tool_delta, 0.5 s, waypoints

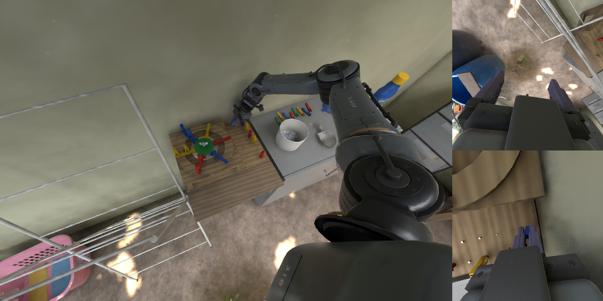R 46 761 586, -38 93 2, -35 -16 92, 11. L -275 281 -177, 0 100 0, 58 0 82, 94. Base. Head -55 62. Camera 835, 0 88 47, 100 0 0

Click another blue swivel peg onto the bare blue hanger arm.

R568473423492494544489 L500500500500500500500 B500500500
